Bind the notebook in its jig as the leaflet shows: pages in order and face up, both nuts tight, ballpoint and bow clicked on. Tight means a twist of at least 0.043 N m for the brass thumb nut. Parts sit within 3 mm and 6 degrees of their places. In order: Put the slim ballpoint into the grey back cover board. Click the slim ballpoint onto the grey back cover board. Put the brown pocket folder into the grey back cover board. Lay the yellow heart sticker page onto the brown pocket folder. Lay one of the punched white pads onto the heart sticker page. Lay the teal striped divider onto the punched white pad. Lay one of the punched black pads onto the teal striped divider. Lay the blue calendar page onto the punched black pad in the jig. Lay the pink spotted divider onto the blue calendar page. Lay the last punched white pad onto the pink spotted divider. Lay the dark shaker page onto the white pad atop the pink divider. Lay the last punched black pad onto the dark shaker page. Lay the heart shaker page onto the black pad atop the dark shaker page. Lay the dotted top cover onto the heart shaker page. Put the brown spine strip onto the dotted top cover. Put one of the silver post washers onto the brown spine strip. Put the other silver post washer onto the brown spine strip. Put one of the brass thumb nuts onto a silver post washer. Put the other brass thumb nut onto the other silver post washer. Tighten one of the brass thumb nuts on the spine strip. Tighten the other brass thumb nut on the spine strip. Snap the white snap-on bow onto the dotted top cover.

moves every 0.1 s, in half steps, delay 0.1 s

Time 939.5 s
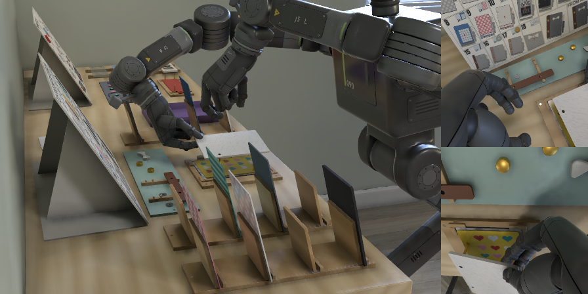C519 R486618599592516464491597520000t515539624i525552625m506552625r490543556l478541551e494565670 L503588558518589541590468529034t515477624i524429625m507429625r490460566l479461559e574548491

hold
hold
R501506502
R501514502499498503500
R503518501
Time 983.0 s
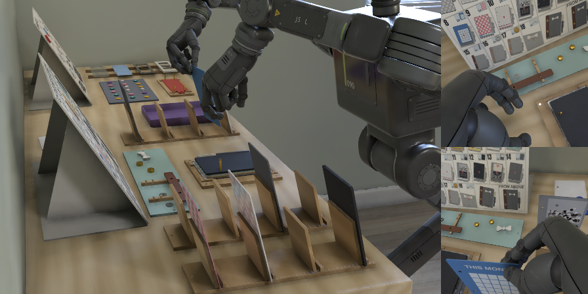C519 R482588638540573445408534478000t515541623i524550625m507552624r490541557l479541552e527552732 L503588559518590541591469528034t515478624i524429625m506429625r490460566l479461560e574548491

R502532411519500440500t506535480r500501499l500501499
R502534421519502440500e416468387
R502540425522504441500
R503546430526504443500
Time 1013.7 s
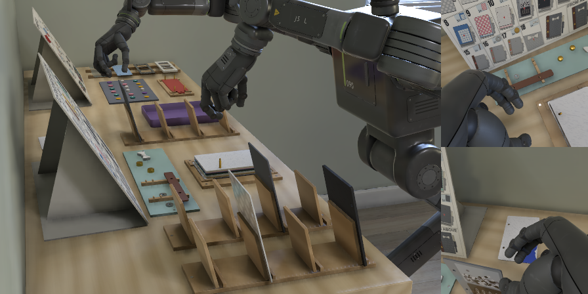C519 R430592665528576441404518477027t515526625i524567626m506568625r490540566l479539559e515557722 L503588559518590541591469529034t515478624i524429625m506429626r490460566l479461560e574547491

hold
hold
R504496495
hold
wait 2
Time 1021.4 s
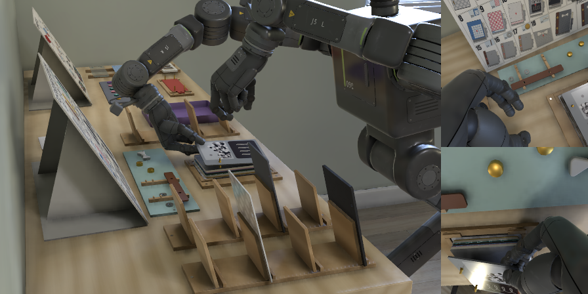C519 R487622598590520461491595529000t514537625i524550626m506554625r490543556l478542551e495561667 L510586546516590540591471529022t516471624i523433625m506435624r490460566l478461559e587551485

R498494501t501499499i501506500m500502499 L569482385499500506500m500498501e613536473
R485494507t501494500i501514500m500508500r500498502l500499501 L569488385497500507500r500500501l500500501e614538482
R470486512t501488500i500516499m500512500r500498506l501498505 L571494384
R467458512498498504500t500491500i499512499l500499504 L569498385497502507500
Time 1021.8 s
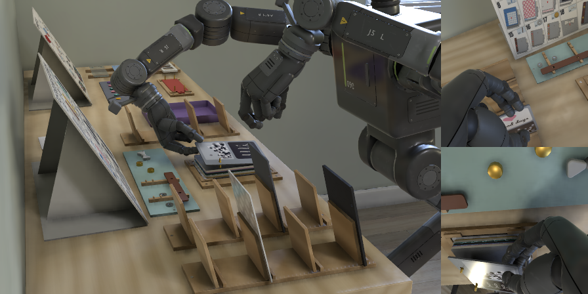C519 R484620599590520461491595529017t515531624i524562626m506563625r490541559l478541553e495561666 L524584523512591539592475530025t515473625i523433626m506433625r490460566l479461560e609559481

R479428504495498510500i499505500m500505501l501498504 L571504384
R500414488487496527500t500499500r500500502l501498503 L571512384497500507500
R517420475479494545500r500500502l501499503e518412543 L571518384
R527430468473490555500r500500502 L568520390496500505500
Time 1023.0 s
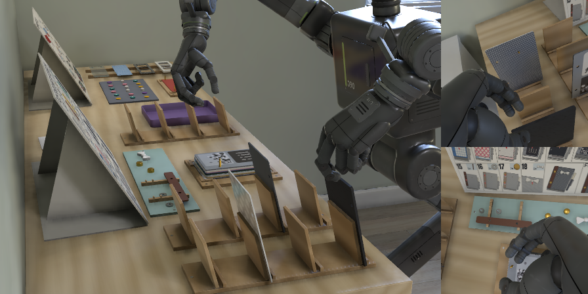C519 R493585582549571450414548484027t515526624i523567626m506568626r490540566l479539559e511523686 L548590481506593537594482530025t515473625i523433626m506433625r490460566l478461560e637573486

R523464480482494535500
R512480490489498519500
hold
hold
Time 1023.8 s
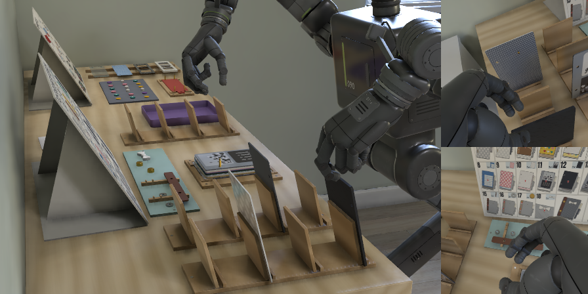C519 R495581579538574444408532479027t515526624i523567626m506568626r490540566l479539559e516517686 L547591481506593537594482530023t515472625i523434626m506434625r490460566l478461560e637573486

L505542518t500493500i500506500m500505500e518514510
L504546521t500494500i500506500m500505500e519518511
L505536518t500495500i500506500m500505500
L502516511t500494500i500507500m500505500
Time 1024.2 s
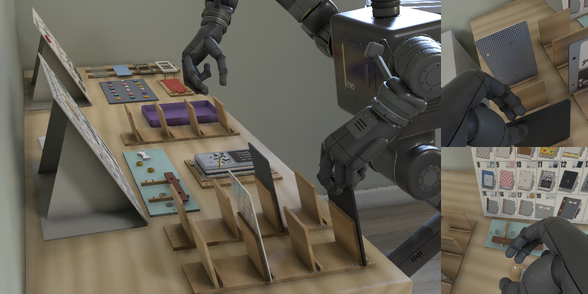C519 R495581579538574444408532479027t515526624i523567626m506568626r490540566l479539559e516517686 L548599484506593537594482530007t515463625i523443626m506441625r490460566l478461560e641576487

Lt500494500i500507500m500505500
Lt500496500i500504500m500505500
Lt500499499i500502499m500506500
Lt500489496i498508497m500504498r500500499l501500499
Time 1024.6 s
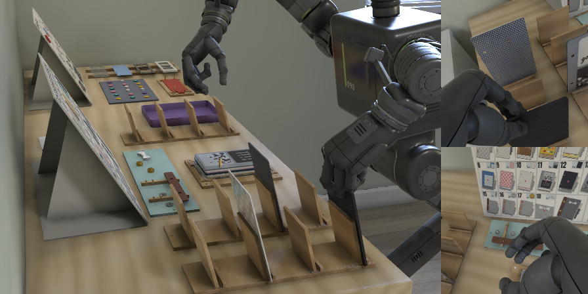C519 R495581579538574444408532479027t515526624i523567626m506568626r490540566l479539559e516517686 L548600485506593537594482530001t515462626i524447627m507446626r490460566l478461560e641576488

L502486503t503472488i497514494m499509494r500500497l501500497
L503464508t505459477i495518491m498514490
L511436529t506456475i495519491m498515491r500500497l500500497
L524420563m498515491r500500497
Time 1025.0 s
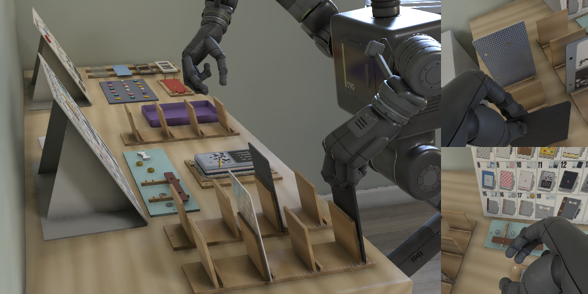C519 R495581579538574444408532479027t515526624i523567626m506568626r490540566l479539559e516517686 L549594486506593537594482530000t515460625i525449626m508447625r490460563l479461557e640575487

L520428599t506459476i493520490m497517490r500500497l501500498
L497454625r500500497l501499498
L474480638
L462494641r500499497l500500498
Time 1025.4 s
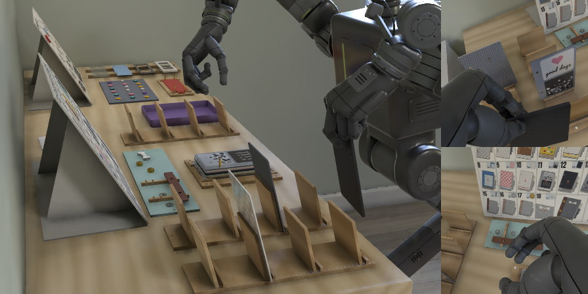C519 R496581579538574444408532479027t515526624i523567626m506568626r490540566l479539559e516517686 L549584508505593536594483530000t514460625i525449626m505446625r490460560l479460554e637573486

L458498643
L459498645r500499498l500500498
Re498500501 L456498642e397438483
L448500638502500499500
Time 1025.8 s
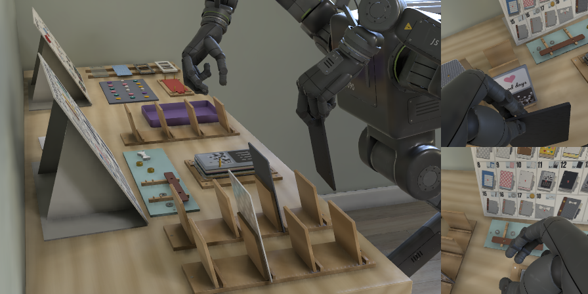C519 R495581579538574444408532479027t515526624i523567626m506568626r490540566l479539559e516517686 L541585536506593537594482530000t514460625i525449626m505446625r490459557l479460552e620565482

L428500617502500496500t508460477r499499499l500499499
L400506592504500491500
L376510562506500487500
L364512539506500487500r500498499l500499500e364466539
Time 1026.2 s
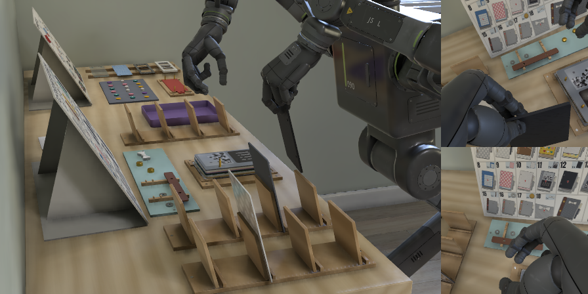C519 R495581579538574444408532479027t515526624i523567626m506568626r490540566l479539559e516517686 L523586555512592538593476529000t514460625i525449626m505446625r490458556l478459551e592551484

L377512524504500488500
L407508514504498491500
L443504508
L473500503502498499500
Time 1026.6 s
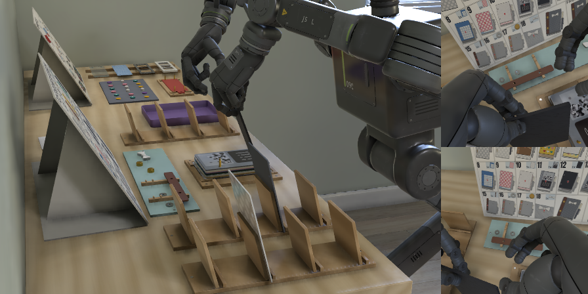C519 R495581579538574444408532479027t515526624i523567626m506568626r490540566l479539559e516517686 L504588559518590540590469529000t514460625i525449626m505446625r490457556l478458551e574549491

Li493521489
hold
hold
R510512494501504502500t500502501i500497500m500496500e500494486
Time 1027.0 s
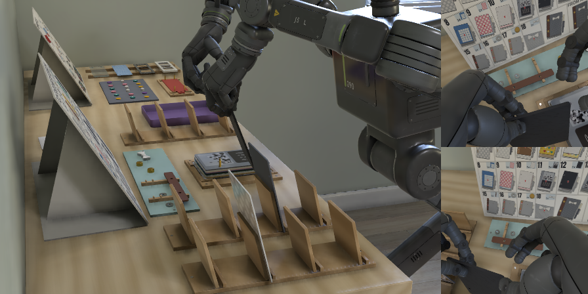C519 R495581579538574444408532479027t515526624i523567626m506568626r490540566l479539559e516517686 L503588558518590541590469529000t514460625i524449626m505446625r490457556l478458551e574549491

R520524487503510501500t500504501i500495500m500494500e502490473
R526530481503514501500t500505500i500494500m500494500e499492465
R526528481503514501500t500507500i500494500m500494500e496496467
R517518489t500506500i500494500m500494500
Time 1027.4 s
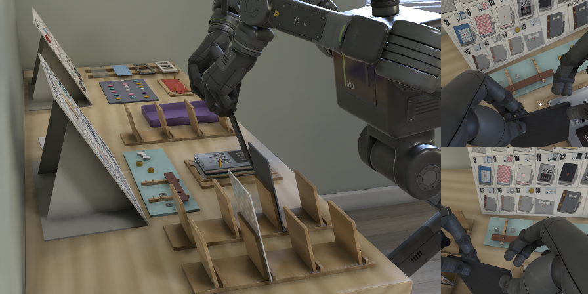C519 R499586575534575443406532486015t515531625i523561626m506561626r490540566l479539559e516515680 L503588558518590541590469529000t514460625i524449626m505446625r490457556l478458551e574549491

R510506496500504500500t500506500i500494500m500494500 L501496502
Rt500506499i500494499m500494499
Rt500506499i500494499m500494499
Rt500504500i500495500
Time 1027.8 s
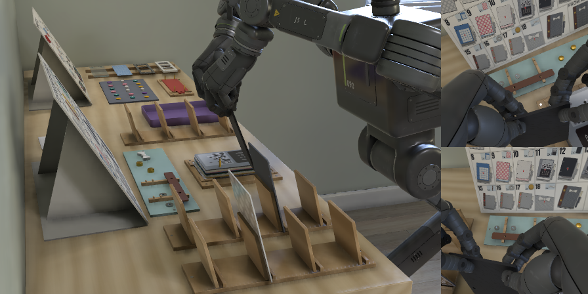C519 R500587575533575442406532488002t515537625i524554625m506554626r490540566l479539559e516515679 L503588558518590541590469529000t514460625i524449626m505446625r490457556l478458551e574549491

Rt502515495i499494498m500494497r500500499l500501499
Rt504529486i497488494m499488492r500500497l500501498
Rt506539477i495483490m498482488l501500497 Lt504478491i497511495m500509495
Rt505537478r500500497l501501497 Lt499500500i500501500m500501500
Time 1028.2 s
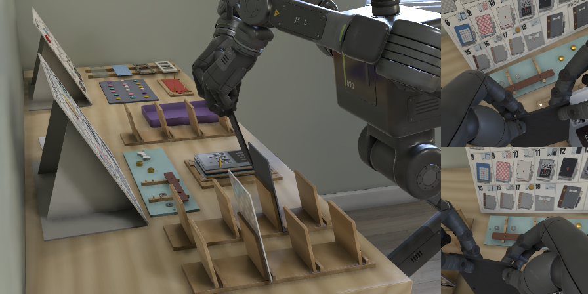C519 R500587574533575442406532488000t515540624i525553625m506553625r490540563l479539557e516515679 L503588558518590541590469529000t514460625i524448626m505446625r490457556l478458551e574549491

Rt505537479i494481491m498481489r500500497 Lt500501500i500499500m500499500
Ri493482491r500500497l500500498 Lt500501500i499499500m500498500
Ri493482491r500500497l500500498 Lt500501499i500498499m500498499
Lt500501499i501493501m500497500
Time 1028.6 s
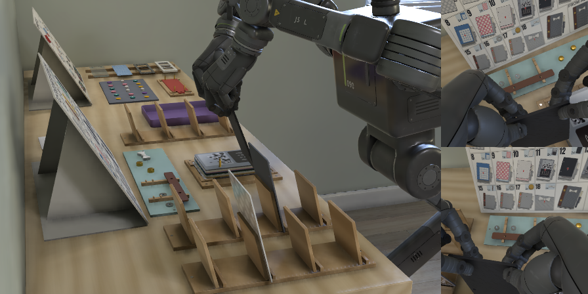C519 R500587574533575442406532488000t515540624i523553625m506553625r490540560l479540554e516515679 L503588558518590541590469529003t514464625i524448626m505444625r490457556l478458551e574549491

Rr500501497l500501498 Lt501506499i501490499m500492501r500502503l501502502
Lt501512499i500480497m501486501r500501503l500501502
Lt501513500i499483498m501485500r500502506l501502505
Rt506537479r499501499l500501498 Li499489500m501491500r500501503l500500504
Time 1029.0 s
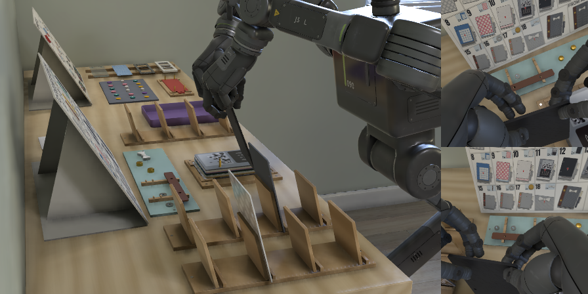C519 R500587575533575442406532488000t515540624i524552625m506553625r490541557l479541552e516515679 L503588558518590541590469529029t515475624i524431624m506431625r490458559l478460554e574549491

Lt500503500i500497501m501498500l500501502
Lr500500502l500500502
R495504510501500494500r500501499 Li500501500m500501500
R486514523505500482500 Lr500500502
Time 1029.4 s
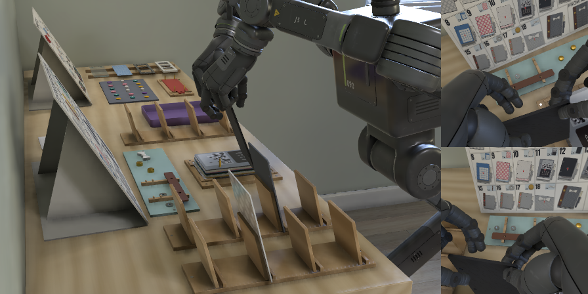C519 R500588575533575442406533488000t515540624i524552625m506553625r490542556l478542551e516516679 L503588558518590541590469529034t515478624i524428625m506429625r490459563l478460557e574549491

R474526538507498467500 Lr500500502l501500502
R467532545510496453500 Lr500500502
R461536546512494445500
R463536543513492439500 Lr500501501
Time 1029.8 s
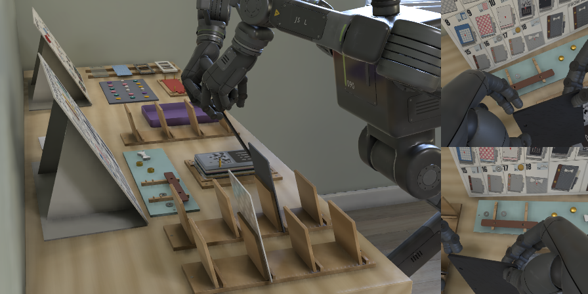C519 R494593583554566448419558490000t515540624i524552625m506553625r490543556l478542551e506530686 L503588558518590541590469529034t515478624i524429625m506429625r490459565l479460559e574549491

R466538540512492438500 Lr500501501
R470540543516494435500
R474546545520496438500e470568467
R480552546525498439500e475560457
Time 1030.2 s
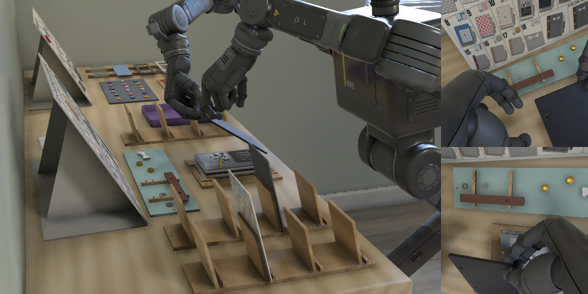C519 R489601591580542456451587495000t515540624i524552625m506553625r490543556l478542551e499547684 L503588558518590541590469529034t515478624i524429625m506429625r490460566l479460559e574549491

R482558547529502441500
R487560546531504445500
R491562541528502454500
R497560528517502470500
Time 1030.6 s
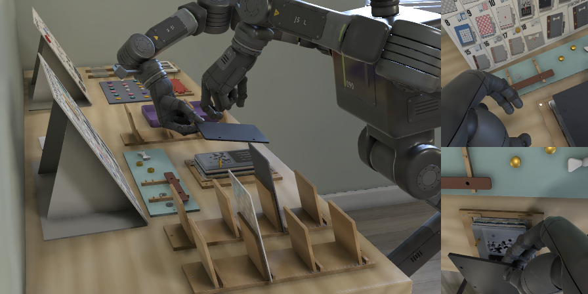C519 R486612600590518461487598514000t515540624i524552625m506553625r490543556l478542551e495559676 L503588558518590541590469529034t515478624i524429625m506429625r490460566l479460559e574549491

R500546514509500487500
R502524506
R501506502502500499500t507537479i495481490
hold
